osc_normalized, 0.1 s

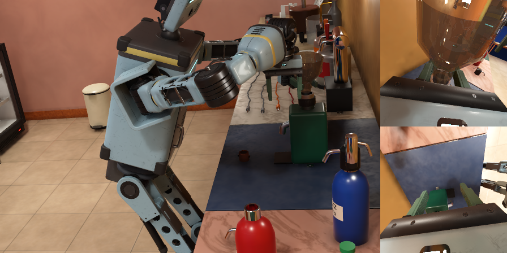R 466 -208 329, -2 1 -100, -100 -6 2, 78. L 541 -5 287, 47 -87 -13, -88 -47 2, 44. Base. Camera 514 -1745 889, -21 90 -38, 98 17 -13

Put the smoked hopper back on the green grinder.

[0.000, 0.000, 0.000, 0.000, 0.000, 0.000, -0.42, 0.000, 0.000, 0.000, 0.000, 0.000, 0.000, 0.29, 0.000, 0.000, 0.000]
